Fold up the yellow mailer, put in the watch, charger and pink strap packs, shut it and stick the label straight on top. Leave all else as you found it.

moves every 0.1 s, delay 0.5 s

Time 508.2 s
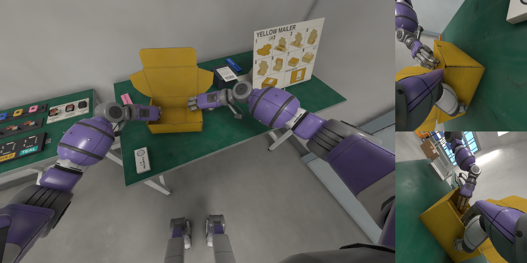C560 R500621352467586538406472483052t515515624i520582625m504582625r488584621e583571285 L446628352489572568401488497009t514466624i521443625m504441625r488446622e409587250 E496559

R500504500500503494500 Lt501495499m500498501
R499506500500504491500t500506500i500493500m500498500r500497500 Lt501496499i500501499
R497506500501505489500t500505500i500494500m500497500r500496500 Lt501497499
R497506499501505489500t500504500i500494500m500496500r500496500e495490510 Lm500499500r500499500
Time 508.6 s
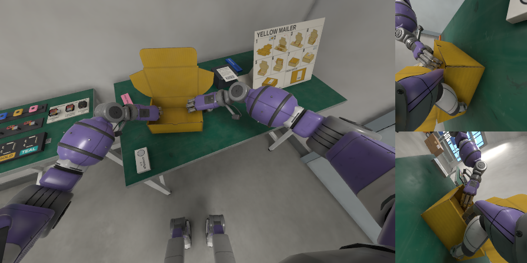C560 R500622352475588540403479485057t515511624i521586625m504581625r488581621e584569286 L446628352489572568401488497006t514465624i521443625m504443624r488446621e410587250 E496559

R498505500501504491500t500504499i500494499m500496499r500496500e496492508 Li500501500
R501504500500503494500t500504499i500494499m500496499r500496500 Lt501493498i500502500m500501500
R502504500500502496500t500504499i500495500m500496500r500496500 Lt501489497i500505499
R503503501 Lt501488496i500505498m500502499
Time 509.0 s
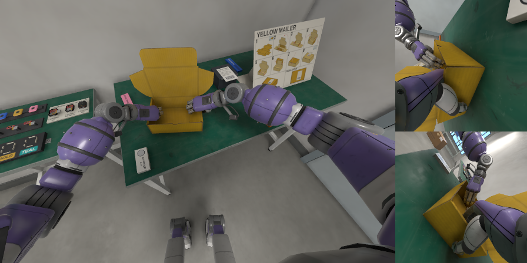C560 R500624352487590541401490490045t515519624i521580625m504578625r488576622e583567289 L446628352489572568401488497008t514465625i521443625m504441625r488445621e410587250 E496559

R504502501t500503500i500496500m500498500r500498500 Lt501490497
R505502501t501504500i500495500m500497500r500498500 Lt501492498i500503499
R504502500499499502500t500504500r500498500 Lm500499500
R505501500499498504500t500505499i500494499m500496499r500498500 Lt501492498
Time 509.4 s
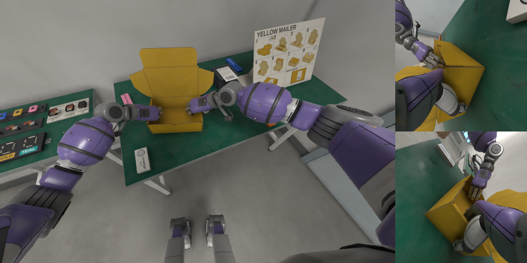C560 R501626352497591542400500495035t515524624i520575625m504573625r488571621e582564291 L446628352489572568401488497008t514465624i521443625m504442625r488444621e410587250 E496559

R506500500500497506500t500506499i500494499m500496499r500497500 Lt501493498
R506499501500497508500t501506499i500493499m500495500r500497500 L500501500500500500500t501494499i500503499m500500501
R506498501500496509500t501506499i500493499m500495500 L500501500t500495499
R507498501500496509500t500506498i500491498m500494498 Lt500496499i500503499m500500501
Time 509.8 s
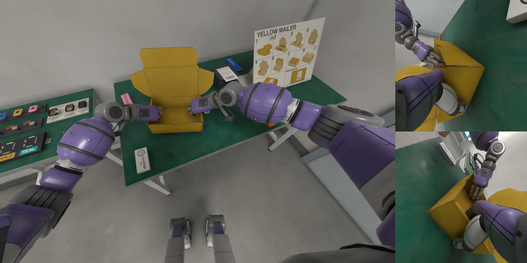C560 R502626352497591542400499494029t515528623i521572625m504570625r488568621e582564290 L446628352489572568401488496007t514464624i521443625m504443624r488444621e410587250 E496559

R507497502500496509500t500508498i500490498m500493498r500497499 Lt500498499i500502499m500499500
R507496502500496510500t500508498i500489498
R506497502500497507500t500509498i500488498m500492498 Lt500499500r500499500
Ri499488497m500492497r500496499
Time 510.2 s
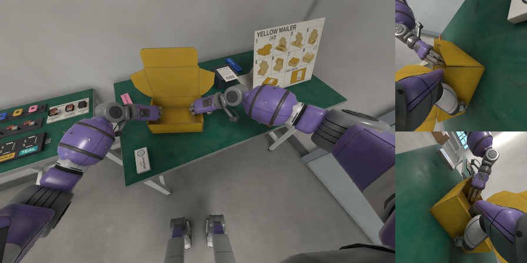C560 R503626352486590541401489490022t516532623i521570625m504568626r488566622e585566288 L447628352488572568401488496007t514464624i521442625m504442625r488444621e410587250 E496559

Rt501509497i499487496m500491496 Lt501496499i499507498m500501500r500501500
Rt501510497i499486496 Li499506499r500501500
Rt501511496i500486496m500490496r501495498 Lt501497499i499505499
Rt501512496i500485496 Lt500499500i500504499
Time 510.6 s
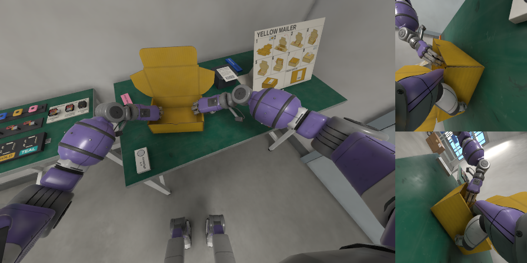C560 R505625352473588539404477484020t516534622i521570626m504568626r487566622e586570284 L447628352489572568401488496008t514463624i522440625m504441625r488443621e410587250 E496559

Rt501513495m501490496
Rt501514495i499484495 Lt501500500i500503499m500499500r500499500
hold
Rt501516495i499483495m500489496 Lr499500500
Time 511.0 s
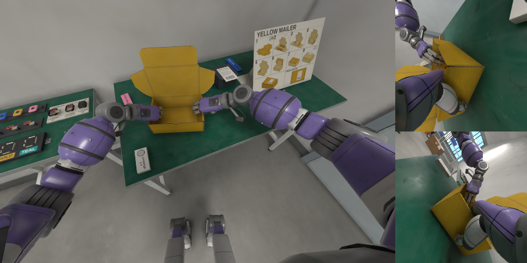C560 R505625352472588539404477484019t516534622i521570626m504568626r487566622e585570284 L447628352489572568401488496007t514463624i521440626m504441625r488443622e410587250 E496559

Rt501518494i500483495m500488496 Li500503499
Rt501519493i500483495
Rt501520492i499483495m500489496r500496499 Lm500501500r501500500
Rt502521492i499483495m500489496r500496499 Lt501498499i500504499r501501500
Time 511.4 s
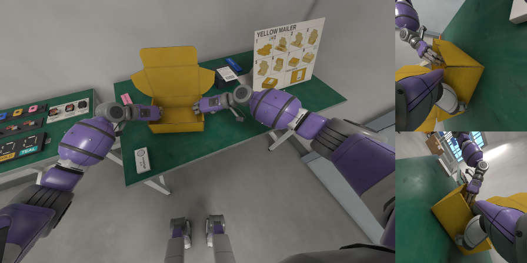C560 R505625352472588539404477484018t516535622i521568625m504567625r488565621e585570284 L447628352489573568401488496008t514463624i521440626m504440625r488443622e410587250 E496559

Rt502522491m501489496r500496499 Lt501497499
Rt502523490i499484494m501489496r500496499
R500499500500500501500t502525489i499484494m501489496 Lt501496499i500505499m500501500
Rt503525488i499485494m500490496r500496499
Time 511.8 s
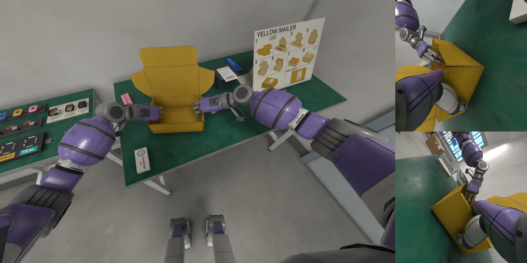C560 R505625352472588540404477484011t516537622i521563625m504563625r488563621e586570284 L447628352489573568401488496008t515463624i521440626m504440625r487443622e410587250 E496559

R500499500t503527487i500485494m500490496
Rt503528486i500484494m500489496r501496499 Lt500497499
R500499500501500501500t504529485 Lt500498500i500503499
R498499502507499502500 Lt500499500
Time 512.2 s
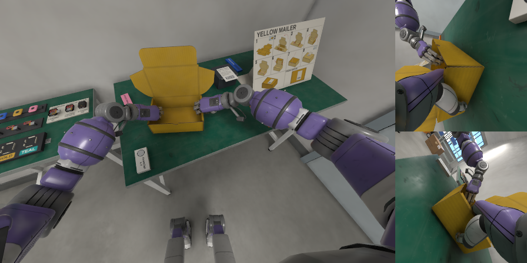C560 R505625352473588540404477484006t515539622i520559624m504560624r487561620e586570284 L447628352489573568401488496007t515463624i521441626m504441625r488443622e410587250 E496559

R497500504515499503500t504531483i499483493m501489494r500496499e504507491 Lt500499500i500502499m500499500
R496502504519499503500
R497503503520499503500t503529486i498486494m500490495 Lt500499500
R497505501517499502500t501523490i497489496m500491496 Lt501498499
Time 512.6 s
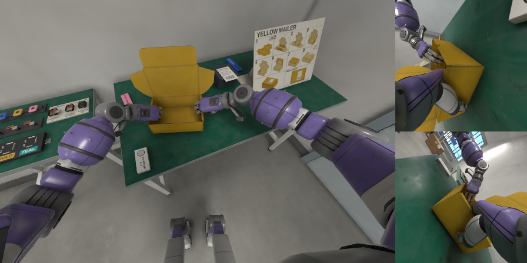C560 R505625352473588540404477485004t515539622i521558624m504558624r488560620e586570284 L447628352489573568401488496007t515463624i521441626m504441625r488444622e410587250 E496559

R498508500513499502500t500516494i498493498m500494497r500497499
R499509499508499501500t500506498i501497499m501498499r500499500
R499512499t499500500i502500500m501500500r500501500 Lt501495499i500501500m500501500
Lt501491498i500504499m500502499r500501500
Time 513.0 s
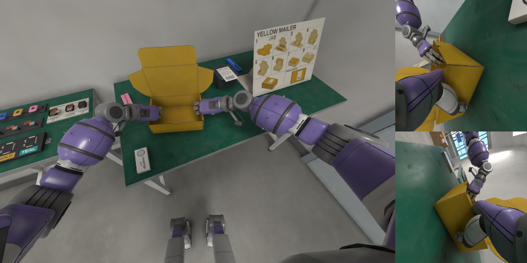C560 R504625355471576558404479479004t517539622i523557624m505558625r488560621e587573280 L447628352488572568401487496010t514466625i521442625m504440625r488444622e410587250 E496559

Lt501488497i499505499
Rr500499500 Lt500490497
Rt499503499 Lt500493498i499503499
Rm499499499 Lt499495498i500502499
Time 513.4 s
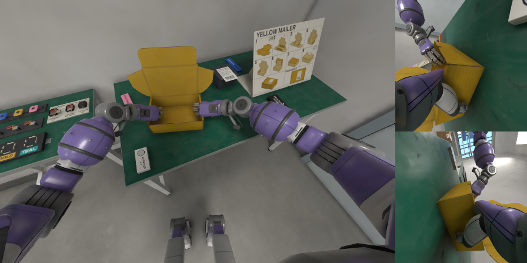C560 R504626356470570564405480477007t518536623i523558624m505559625r488561621e586576278 L447628352488573568401487496010t515466625i521442625m504441625r488444622e410587251 E496559

Rt498504498i500499499 Lt499496499i500501500m500499501
Rt497501500i498501501r500497500 Lt499496499
Rt498507498i497498499m499498499r500495500 Lt499497499
Rt499515495i497493498m500496498r500498500 Li500500499
R500512496t501520492i499490496m500494498r500497499
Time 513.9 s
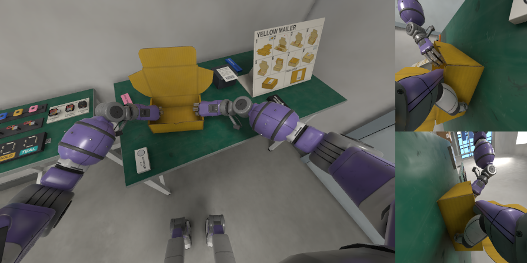C560 R504626356470570564405480477008t517536623i523558624m504559625r488560621e586576278 L447628352488573567401487496009t515466625i521443626m504441625r488445622e410587251 E496559

R500513496t501518493i500492497m500495498r501496499
Rt500515495i500494498r500497499
R500512496t500513496i499495499m500497499 Lt500494499i500503500
R500507496505499499500t500510497i499497499r500497499 Lt500492498i500504499m500501499r500501500
R500501496505500498500t500507497i500498499m500498499r500498499
R499498496505502497500t500503499i500499499m500499499r500499500 Lt499494498i500502499
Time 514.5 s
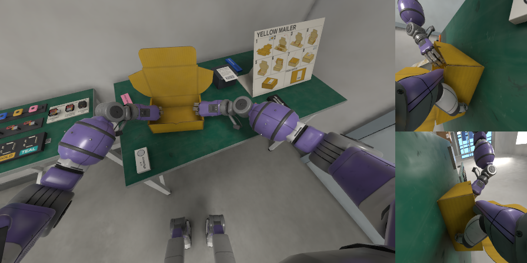C560 R504626356470570564405479478005t517537623i521557624m504558624r487559622e586576278 L447628352488573567401487496009t515466625i521442625m504441625r488445622e410587251 E496559

R499496497504503497500t500499500i501499500m500500499r501500500 Lt499495499i500501500
R498496499504503498500i501500500m500501500r500501500e505490504 Lt499497499i500501500m500499500
R498498500503503498500i500500499
R499500500502503498500t499500500i500501500m500501500r500502500
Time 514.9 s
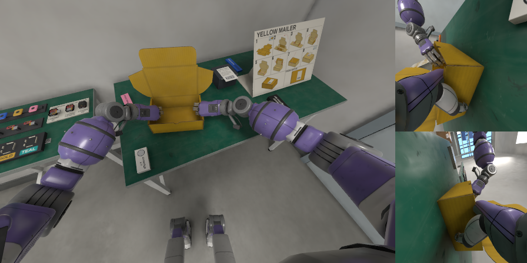C560 R504626356471571564404481478006t516537623i521558624m504558625r487559622e587575279 L447628352488573567401487496008t515465625i521444625m504442625r488445622e410587251 E496559

R499500499501502498500t500499500i499502500m500502500r500502500 Li500501500
R499500500501502498500t499493500i500507501m500507500r500508500
Rt499491500i500507501 Li500502499
R500501500500501499500t499493501r500505500
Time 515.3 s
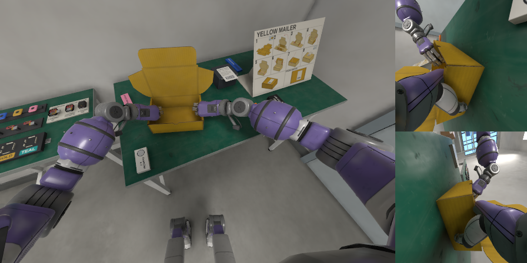C560 R504624355476570567403485481009t517535624i522558624m504559625r487560622e589571280 L446628352488573568401487496008t515465625i521442625m504442624r488446622e410587251 E496559

hold
Rt499500500i500501500 Lt500495499i500503499
Ri500501500m500501501 Lt500493498i500504499m500501500r500501500
Li500505499
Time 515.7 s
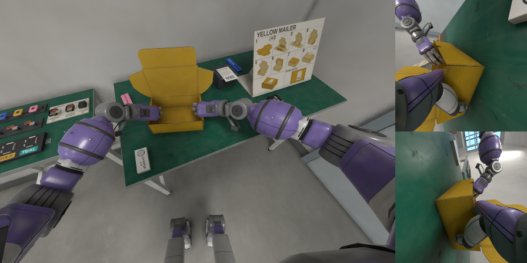C560 R504624355480569569402488484017t516531624i521563625m504564625r487565622e589570281 L446628352488573567401488496009t515465624i521442626m504441624r488446622e410587251 E496559

hold
Lt499496499i499503499
R500501499 Lt499497499
Li500502499m500499500
Lt500498499
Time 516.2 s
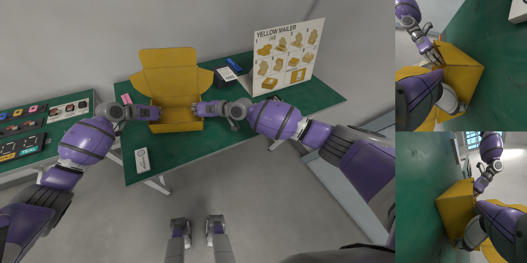C560 R504625355481570569402489484025t515527624i521567625m504567626r487568622e589571281 L446628352488573567401487496007t515464624i521443625m504442624r488446622e410587251 E496559

Li500501500m500499501
Lt500497499i500502499
R500496499t500494500i500506500m500505499r500505500 Lt500492498i499504499m500501500
R501488496t500489500i500511500m500510499r500510500 L500503500t500486496i499508497m500503498r500502499
R501475492m500510500 L500504500t501482494i499510496m500504498
R501460489 Lt501485495
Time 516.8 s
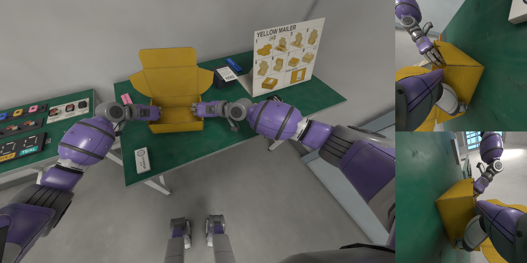C560 R504625355481570569402489484025t515527624i521567625m504567626r487568622e589571281 L446628352488573567401487496009t515465624i521442625m504441625r488446622e410587251 E496559

R497450488498503501500t500507500i500495500m500496500r500494499 Li500509497
R492448490495511505500t500507500i500495500m500495500r500494500 Lt500487496i500508497m500501500
R487451494492519508500i500495500m500495500r500494500 Lt500488496
R485459498490523510500t500503500i500495500m500495500r500497500 Lt500489497i500506498m501500500
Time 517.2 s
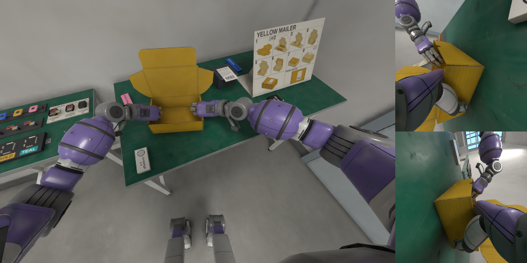C560 R504620353481570569402489484043t515518624i521576625m504576625r487576622e591570280 L446628352488573567401488496005t515464624i521443625m504443624r487446621e410587251 E496559

R484465501489525510500t500503500i500498500m500499500 Lt500491497i500505498m500499500
R484469502489525511500t500499500m500499500 Lt499492497
R484468503490526511500t500502500i500498500m500499500 Lt499493498i500504499r500501500
R484469502489526511500t501510498i500493499m501496499 Lt499492497i499505498
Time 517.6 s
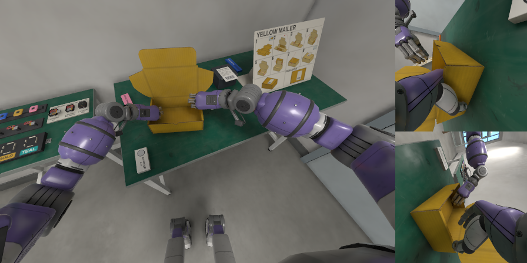C560 R502602349485572568401484494035t515523624i521573625m504573625r487572622e593571277 L446628352488573567401487496005t515464624i521443625m504444624r487447621e410587251 E496559

R484469502489525511500t500501500i500499500m500499500 Lt500488497i499508498m500501500
R484468502489525511500 Lt500487496i499508497r500502499
R485469502490525510500m500501500
R485469502490525509500e459484525 Lt500489497i500506498
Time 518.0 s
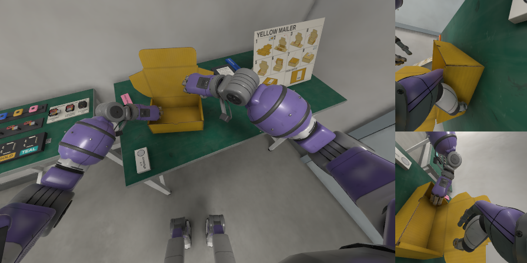C560 R496587349496580559409472531031t515524624i521570625m504571625r487570622e580579280 L446628352488573567401487496006t515464624i521443625m504443624r487447621e410587251 E496559

R484469502489525510500e467472529 Lt499492497i500505498m500499500
R485469503489524510500e472465529 Lt499493498i500504499
R485469506489525510500e471461527 Lt499495499i500503499r501501500
R485470512490524510500e472458525 Lt499494498i500504498
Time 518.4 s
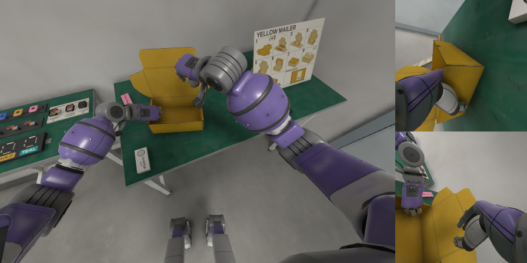C560 R490573350502589545435467569027t515526624i521568625m504569625r487570622e561580287 L446628352488573567401487496006t514464624i521443625m504444624r487447621e410587251 E496559

R485473526491521509500e479453523 Lt499493498
R488483545494514505500e491450520 Lt499494498i500504499
R492498550497507503500t500505500i500495500m500496500r500495500e497463513 Lt499492497i500505498
R497517537 Lt500488496i499508498m500501500r500502499
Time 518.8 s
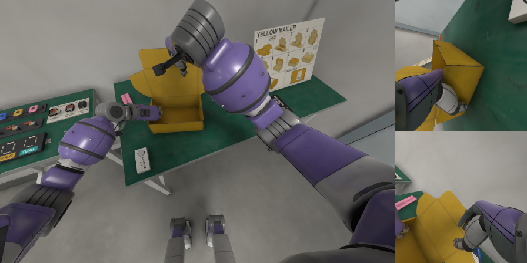C560 R484562350502595532464471589028t515525624i521569625m504569625r487570622e548567298 L446628352488573567401487496007t514464624i521443625m504443624r487447621e410587251 E496559

R498527520i500495500r500495500
R499526508t500504500i500495500m500496500r500495500 Lt500486495i499509497m500502499
R500519502i500495500m500496500r500495500 Lt500487496i500508497
R500509500501500500500t500503500i500495500m500496500r500495500 Lt500489497i500506498
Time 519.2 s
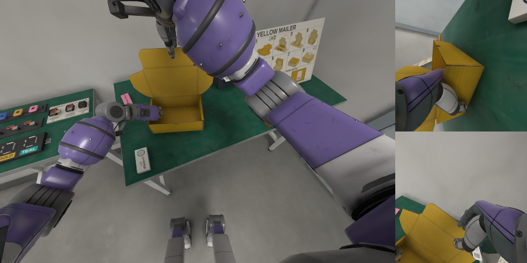C560 R479553365499598520492480598027t515526624i521568625m504568625r487569622e542548306 L447628352488573567401488496007t514464624i521443625m504443624r488447622e410587251 E496559

Rt500503500i500495500m500496500r500495500 Lm500500501
Rt500504500i500495500m500496500r500495500 Lt499490497m500499501
Rt500504500i500495500m500496500r500495500 Lt499492497i500505498
Rt500504500i500494500m500496500r500494500 Lt499494498i500504498m500499500r500501500
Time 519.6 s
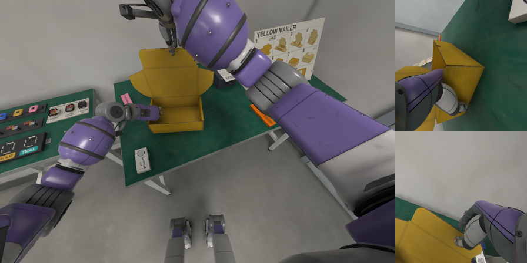C560 R478561370499598520492480598016t515531624i521562625m504564625r487563622e542552305 L446628352488573567401488496006t514464624i520444625m504444624r488447622e410587251 E496559

R500501499503500500500t500504500m500496500 Lt500495499i500502499m500499500
R500502495509500501500t500502500m500496500 Li500503499
R501504490517500501500t500499500m500496500r501500499 Lt500491497i500505498
R501505486523500502500t500502499i499497499m500501500r501498499 Li500506498m500501500r500501499
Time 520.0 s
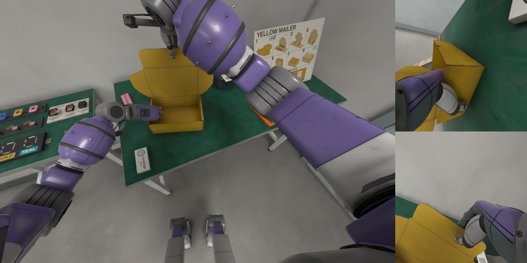C560 R478563370498598521492479597006t515536624i521555626m504558625r487556622e543552305 L447628352488573567401488496006t514464624i521443625m504443624r488447622e410587251 E496559

R501507484527500502500t501510497i499493497m500500499e523525488 Lr500502499
R501509484528500502500t502519494i499489496m500498499r500498499 Lt500490497
R501511484528500502500t503524491i499486494m500495498r500497499 Lt500488497i499507498m500501500
R501513485528500502500i498485494r500496498
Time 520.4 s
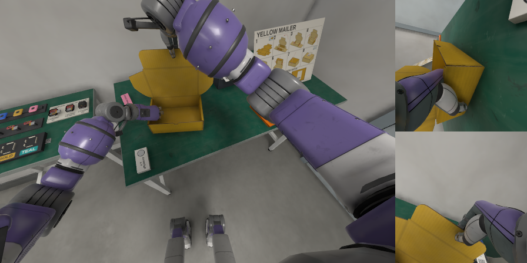C560 R479563368498594533492467594001t515536625i521552626m504553625r487553622e546556303 L447628352488573567401488496007t514465625i521443625m504442624r487447622e410587251 E496559

R500517486528500502500t503521491i498483493r501495498e513523483 Lt500489497
R500520487528500502500e510521483 L499503500t500492498i500505499
R501525488526500502500t503520492e507520484 Lt500494498i500504499m500499500
R499529488521499501500 Lt500495499i500503499
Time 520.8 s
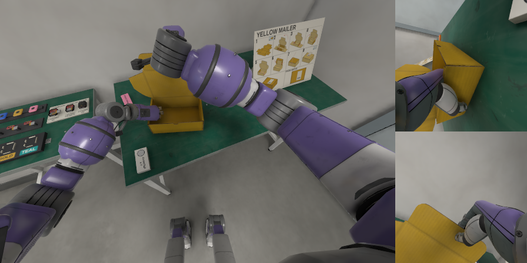C560 R479564364495578562494437578000t515538624i522553626m504553625r487554622e554567298 L446628352488573567401487496006t514464624i521443625m504443624r487447622e410587251 E496559

R498530490513499500500t500511496i493491496m500498499r500498499 Lt500496499i500502499
R498526494t500501500i499500500m500501500r500501500 Lt500496499m500499500r501501500
R498521497t500499500i501501500r500502501 Lt500497499i500501499
R498517499497500500500t501499500i502501500m500502500r500503501
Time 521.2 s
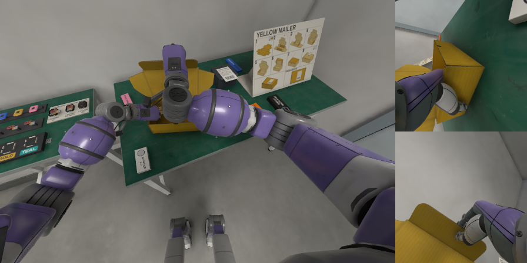C560 R479568358493548588497412548000t516539624i528551626m504553624r488553622e558575292 L446628352488573567401487496006t514464625i521443626m504444625r487447622e410587251 E496559

R499517500495500499500t500501499i500499499m501500500r500501500
R498516502493500499500t500501499i500499499m500500499r500501500 Lt500495498i500503499r500501499
R498517503491500499500t500498499i499506499m500504500r500506500 Lt501491498i500505499m500501500r500502499
R497516504489499499500t499493499i496515499m500509500r500509499e500499501 Lt501489497i499506499
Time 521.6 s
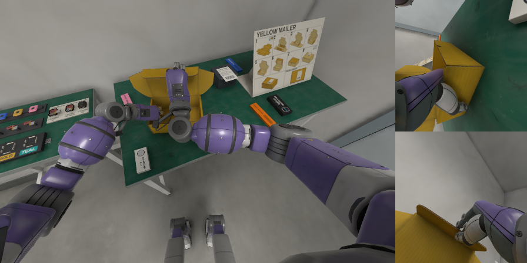C560 R480576355493533594497405533001t516537625i526552626m504553624r488553622e558580287 L446628352488573567401487496008t514465625i521443625m504442625r488447622e410587251 E496559

R498516505488499499500t499498499i494506498m500504500r500506500e500497502 Lt501487496i499507498m500502499
R499515508488500499500t499493500i494508498m501506499r500508500 Lt501490497i499505498
R499514511488500498500i496502500r500506500 Lt500493498i500504498m501500500
R498513516487500498500t500494500i498505500m501504498r500508500 Lt500495499i500503499m500499501
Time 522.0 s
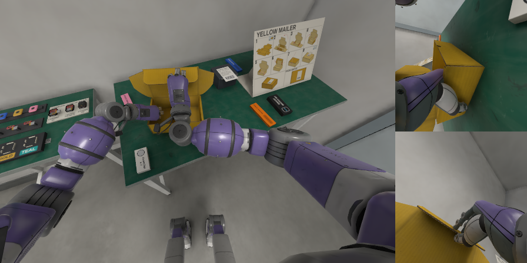C560 R480582355493540592497408540012t516532625i529558626m504559625r488556622e558581286 L446628352488573567401487496007t514465624i521443625m504442625r488447622e410587251 E496559

R499509511490500499500i499502501 Lt500496499i500502499r500501499
R500503496498500500500t500499500i500501500m500501500 Lt500497499m500499500
R502493481505500500500i500498500m500499501 Lm500499500
R502481476508500500500e507502497 Lt500497499i500501500
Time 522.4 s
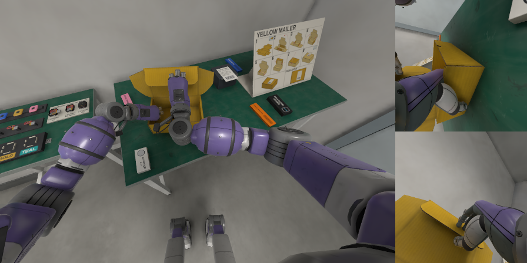C560 R479587356493552585496414551027t515527624i522567624m504570626r488565622e558580287 L446628352488573567401487496006t515464625i521443625m504443624r488447622e410587251 E496559

R502471477i500498500m499498501e506498502 Lt500495498i500503499
R501464481498500500500m499498500e503494506 Lt500491498i500505499m500501500
R502465480492500500500e500493506 Lt500491497i500506498
R502472476489500499500 Lt501488497i500507498m500502499
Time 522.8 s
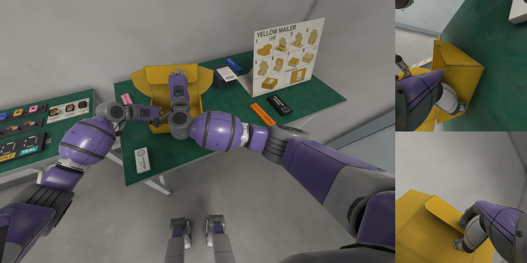C560 R479589356493557582495418557034t515523624i521572625m504573625r488571622e558581286 L446628352488573567401487496008t514465625i521443625m504442625r488446621e410587251 E496559

R502484477490500499500 Lt500491497i500506498
R501494487 Lt500493498i500504499m500500499
Lt500495499m500499501
Lt500496499i499503499
